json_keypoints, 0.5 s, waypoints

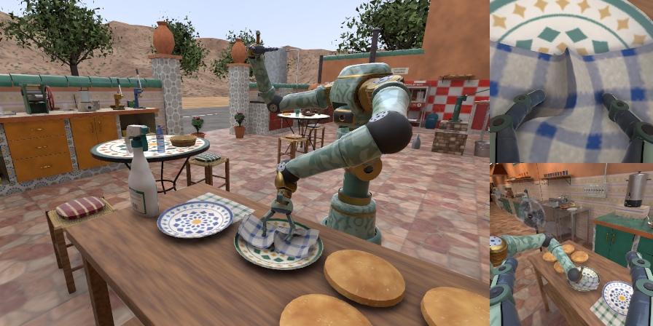R 367 -91 1307, -8 99 -7, 100 8 2, 83, tips 0 -50 96, 0 49 97. L 388 348 820, 29 56 -78, 89 -46 0, 45, tips 0 30 97, 0 -26 97. Camera 509 889 1167, -8 -96 -28, -100 8 0
{"right": {"points": [376.8, -210.7, 1315.3, 315.8, -95.6, 1305.9, 418.7, -87.3, 1307.5], "thumb": [0.0, -49.5, 96.4], "index": [0.0, 49.0, 96.9]}, "left": {"points": [353.1, 281.3, 913.7, 416.6, 333.6, 820.5, 358.8, 363.3, 820.5], "thumb": [0.0, 29.8, 96.8], "index": [0.0, -26.1, 97.3]}}

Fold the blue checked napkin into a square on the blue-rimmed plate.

{"right": {"points": [376.8, -210.5, 1315.4, 315.8, -95.4, 1305.9, 418.7, -87.1, 1307.5]}, "left": {"points": [353.2, 281.1, 913.8, 410.1, 336.8, 820.6, 365.5, 359.7, 820.5], "thumb": [0.0, 23.2, 96.7], "index": [0.0, -16.1, 97.3]}}
